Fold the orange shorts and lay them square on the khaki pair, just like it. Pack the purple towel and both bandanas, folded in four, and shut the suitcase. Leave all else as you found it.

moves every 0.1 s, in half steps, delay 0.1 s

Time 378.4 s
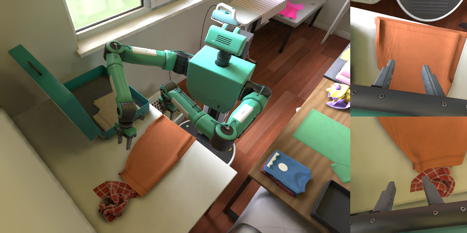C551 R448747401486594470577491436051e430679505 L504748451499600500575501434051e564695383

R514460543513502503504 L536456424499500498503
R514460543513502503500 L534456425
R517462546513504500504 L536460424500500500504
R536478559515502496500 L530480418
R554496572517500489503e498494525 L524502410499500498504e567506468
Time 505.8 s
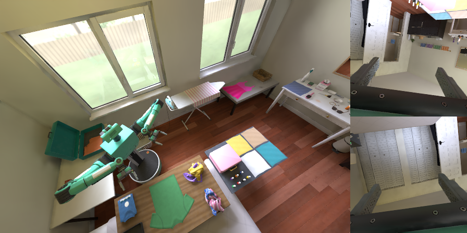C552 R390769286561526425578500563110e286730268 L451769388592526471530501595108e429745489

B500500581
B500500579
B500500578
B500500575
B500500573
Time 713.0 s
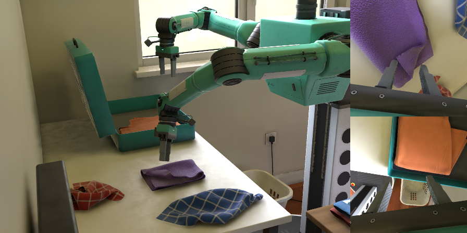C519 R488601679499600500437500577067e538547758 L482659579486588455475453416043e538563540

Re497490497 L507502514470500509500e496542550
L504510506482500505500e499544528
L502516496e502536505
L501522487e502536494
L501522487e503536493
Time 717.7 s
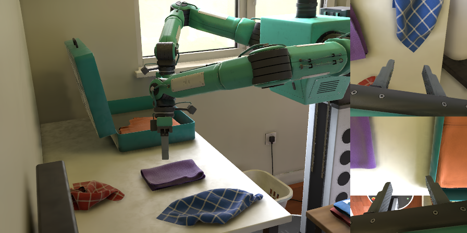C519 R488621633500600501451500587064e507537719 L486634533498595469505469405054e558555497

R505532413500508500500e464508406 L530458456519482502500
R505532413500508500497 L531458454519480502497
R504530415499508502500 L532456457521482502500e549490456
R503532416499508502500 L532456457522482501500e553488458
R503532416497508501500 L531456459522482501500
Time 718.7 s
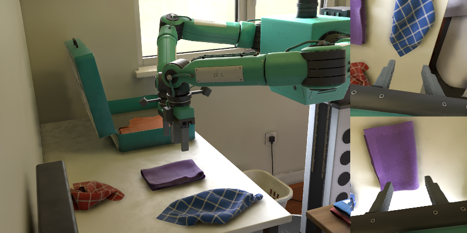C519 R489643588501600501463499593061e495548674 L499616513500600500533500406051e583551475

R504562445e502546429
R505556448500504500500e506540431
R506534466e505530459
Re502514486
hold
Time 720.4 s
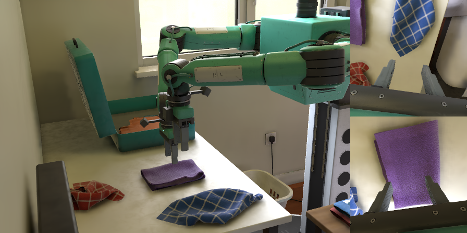C519 R489657576500600500467500594065e495558659 L498616513501600500533500406051e583551475

R504540511
R503536508
R502532505
R501530503
R501528503
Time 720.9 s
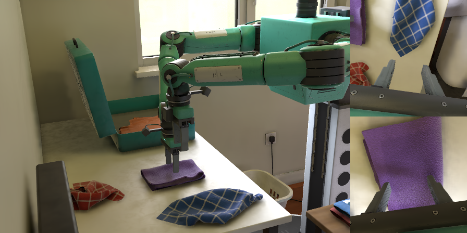C519 R490666578500600500466500594070e495564658 L498616513501600500533500406051e583551475

R501530503
R502528501
R502522501
hold
hold
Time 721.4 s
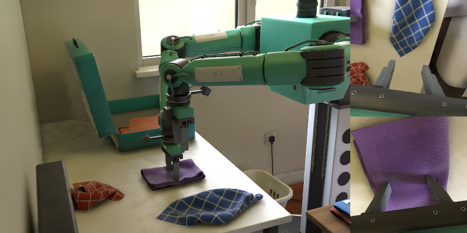C519 R490673578499600500467500594069e496568657 L499616513500600500533500406051e583551475

hold
hold
R501508503498502499490
R501510503498502499490
R501510503500500500493
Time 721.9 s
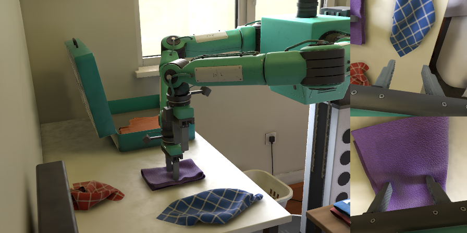C519 R490673578499600500467500594060e496568657 L499616513500600500533500406051e583551475

R501510503500500500490
R503510503501500498492
R503510503501500498490
R503512503
R503512503500500500490
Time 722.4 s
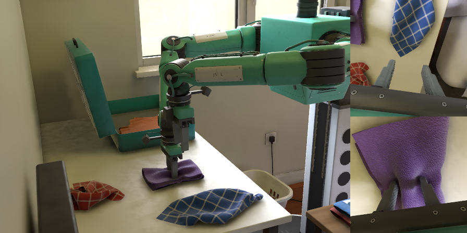C519 R490673578500600500467500594043e496569657 L499616513500600500533500406051e583551475

R503512503500500500490
R504514506500500500490
R504514506501500498490
R504514506501500498490
R504516506501500498493
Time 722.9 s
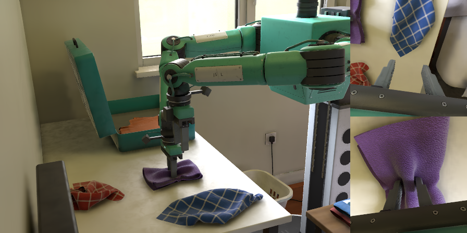C519 R490673578500600499467501595026e496569657 L499616513500600500533500406051e583551475

R504516506501500498490
hold
R502516505502500501493
hold
R504516506503500499491
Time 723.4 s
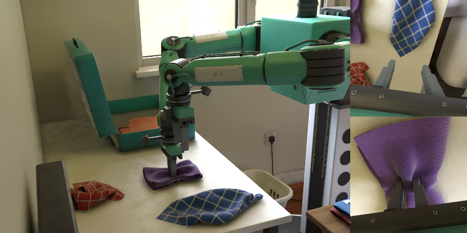C519 R489673578500600499468501595018e496569657 L499616513500600500533500406051e583551475

hold
R504516506501500498492
R504516506500500500492
R504516506502500501492
hold
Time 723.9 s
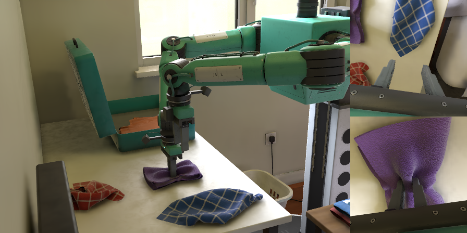C519 R490673578500600499468501595016e496569657 L499616513500600500533500406051e583551475

hold
hold
hold
R504502506
R504488506503498499500
R504476506
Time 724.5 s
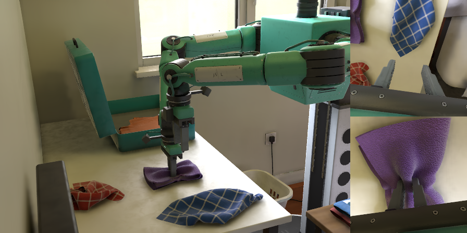C519 R490673578500600499468501595015e496568657 L499616513500600500533500406051e583551475

R505466509501498498500 L503496503
R502452516501496498500
R498440525501492498500
R496434529500490500500
R498434530500492500500e497456532
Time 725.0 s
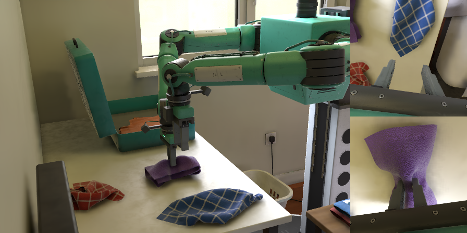C519 R489661582501600500464500593015e495562662 L499616513500600500533500406051e583551475

R498434530500492500500e499456532
R497438527500492500500
R499462517500494500500
R501486507
hold
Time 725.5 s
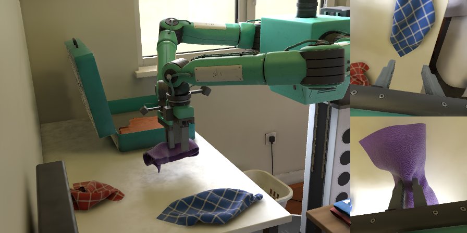C519 R489648587501600500459500591015e495551670 L499616513500600500533500406051e583551475

R502498501500498500500
hold
R501498503
R501498503500498500500
hold
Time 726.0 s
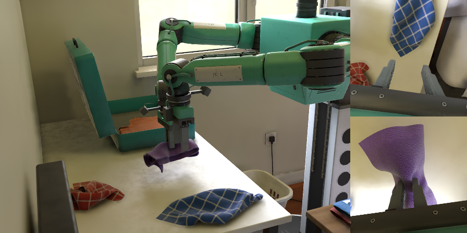C519 R489648587501600500459500591015e495551670 L498616513501600500533500406051e583551475

hold
hold
hold
hold
hold
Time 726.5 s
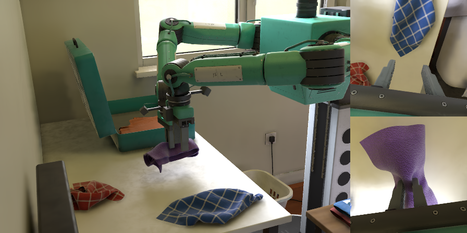C519 R489648587501600501459500591015e495551670 L498616513501600500533500406051e583551475

hold
hold
hold
hold
hold
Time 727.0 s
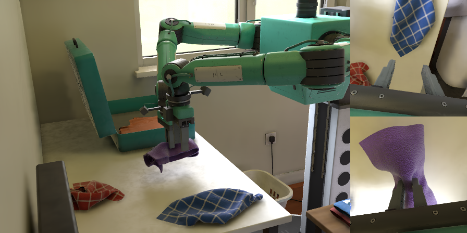C519 R489648587501600501459500591015e495551670 L498616513501600500533500406051e583551475

hold
hold
hold
hold
hold
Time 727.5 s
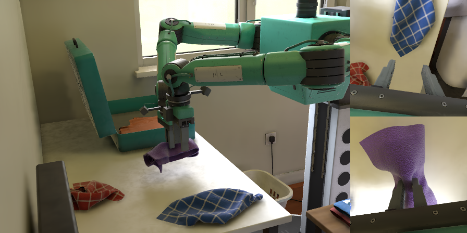C519 R489648587501600501459500591015e495551670 L498616513501600500533500406051e583551475

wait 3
R494480534500490500500
R487460566500482500500
R481450583500480500500
R484452582500480500500
R483452580500480500500
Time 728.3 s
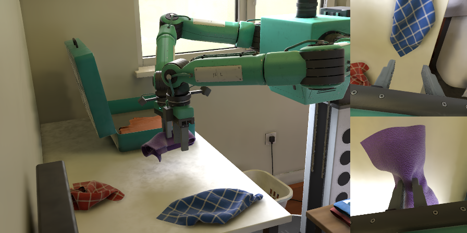C519 R486641600500600500449500586015e495547682 L498616513501600500533500406051e583551475

R484452578500478500500e517474577
R486452579500478500500
R485452581502480501500
R483452580502480501500
R482454582500478500500
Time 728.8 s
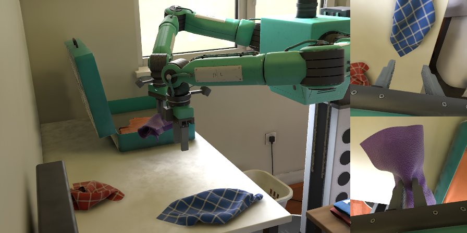C519 R481628621500600500435500576014e500541704 L498616513501600500533500406051e583551475

R478470582500476500500
R473486584500476500500e527506564
R468494584502474501500e527504558
R467496586502472501500
R469496587500472500500
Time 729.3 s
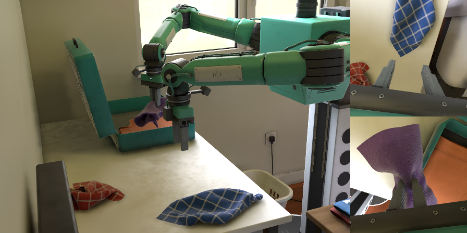C519 R474623642500600500420500560014e508541723 L498616513501600500533500406051e583551475

R469494587500474500500
R467494586502472501500
R468496584502472501500e529510543
R468496584500472500500e526508535
R467494586500472500500
